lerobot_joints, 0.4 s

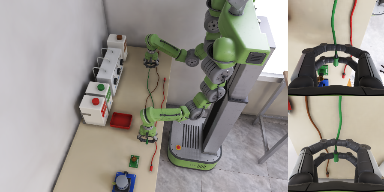R joints 4 -8 31 93 63 -153 55, 449 -229 41, 2 -3 -100, 100 8 1, 0, tips 21 -5 131, 18 8 132, -18 11 130, -18 -12 130. L joints 31 -7 23 103 111 157 82, 379 384 39, 1 3 -100, -100 -3 -1, 0, tips 18 4 129, 18 -5 130, -18 -11 129, -18 12 129. Torso joints 714. Base. Camera 292 981 1242, 11 -60 -79, -99 -17 -1
{"right_j1.pos": 4.0, "right_j2.pos": -8.5, "right_j3.pos": 31.2, "right_j4.pos": 93.1, "right_j5.pos": 62.5, "right_j6.pos": -152.7, "right_j7.pos": 54.7, "right_grip.pos": 0, "right_thumb_x.pos": 21.1, "right_thumb_y.pos": -4.7, "right_thumb_z.pos": 130.7, "right_index_x.pos": 18.4, "right_index_y.pos": 7.7, "right_index_z.pos": 132.0, "right_middle_x.pos": -18.4, "right_middle_y.pos": 11.2, "right_middle_z.pos": 130.0, "right_ring_x.pos": -18.4, "right_ring_y.pos": -12.0, "right_ring_z.pos": 130.0, "left_j1.pos": 31.1, "left_j2.pos": -7.5, "left_j3.pos": 22.7, "left_j4.pos": 102.5, "left_j5.pos": 110.8, "left_j6.pos": 157.0, "left_j7.pos": 82.2, "left_grip.pos": 0, "left_thumb_x.pos": 18.4, "left_thumb_y.pos": 3.6, "left_thumb_z.pos": 129.1, "left_index_x.pos": 18.4, "left_index_y.pos": -5.2, "left_index_z.pos": 129.8, "left_middle_x.pos": -18.4, "left_middle_y.pos": -11.2, "left_middle_z.pos": 129.0, "left_ring_x.pos": -18.4, "left_ring_y.pos": 11.9, "left_ring_z.pos": 128.9, "t1.pos": 713.9, "forward.pos": 0.0, "left.pos": 0.0, "turn_left.pos": 0.0}

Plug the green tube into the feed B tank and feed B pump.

{"right_j1.pos": 2.2, "right_j2.pos": -6.7, "right_j3.pos": 34.9, "right_j4.pos": 97.1, "right_j5.pos": 62.5, "right_j6.pos": -152.9, "right_j7.pos": 48.2, "right_grip.pos": 0, "right_thumb_x.pos": 18.0, "right_thumb_y.pos": 22.6, "right_thumb_z.pos": 102.1, "right_index_x.pos": 18.4, "right_index_y.pos": -33.4, "right_index_z.pos": 85.1, "right_middle_x.pos": -18.4, "right_middle_y.pos": -27.6, "right_middle_z.pos": 91.4, "right_ring_x.pos": -18.4, "right_ring_y.pos": 27.1, "right_ring_z.pos": 91.0, "left_j1.pos": 25.5, "left_j2.pos": -6.2, "left_j3.pos": 28.8, "left_j4.pos": 104.5, "left_j5.pos": 109.0, "left_j6.pos": 158.7, "left_j7.pos": 77.5, "left_grip.pos": 0, "left_thumb_x.pos": 18.8, "left_thumb_y.pos": -19.7, "left_thumb_z.pos": 105.8, "left_index_x.pos": 18.4, "left_index_y.pos": 31.2, "left_index_z.pos": 90.4, "left_middle_x.pos": -18.4, "left_middle_y.pos": 26.5, "left_middle_z.pos": 93.2, "left_ring_x.pos": -18.4, "left_ring_y.pos": -26.2, "left_ring_z.pos": 93.6, "t1.pos": 714.0, "forward.pos": 0.1, "left.pos": -0.1, "turn_left.pos": 0.0}
